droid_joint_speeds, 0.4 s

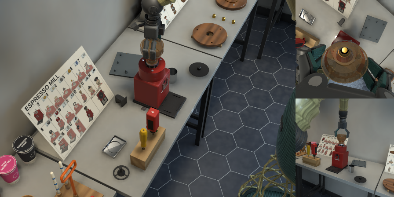R joints 150 15 8 102 -23 -51 14, 744 -274 317, 0 -1 -100, 0 -100 1, 106. Torso joints 641. Base. Camera 485 972 1452, 14 -64 -75, -98 -21 0

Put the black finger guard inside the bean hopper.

[0.04, 0.01, 0.01, -0.02, 0.01, -0.06, -0.03, 0.05, 0.000, 0.000, 0.000, 0.000]
